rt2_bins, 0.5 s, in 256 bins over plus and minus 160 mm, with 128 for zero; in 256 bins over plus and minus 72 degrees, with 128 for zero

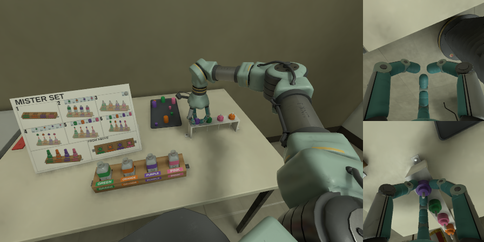R 558 -408 95, 0 1 -100, 22 -98 -1, 26, tips 0 -21 146, 18 11 146, -19 11 146. L 398 287 206, 0 0 -100, -19 -98 0, 15, tips 0 16 132, 14 -8 132, -14 -8 132. Base. Camera 99 -45 574, 66 -40 -64, -52 -86 0

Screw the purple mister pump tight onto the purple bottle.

0 128 128 166 128 128 144 235 128 128 128 128 128 128 128 128 128 128 128 128 128 128 128 227 128 128 128 128 128 128 128 128 128 128 128 128
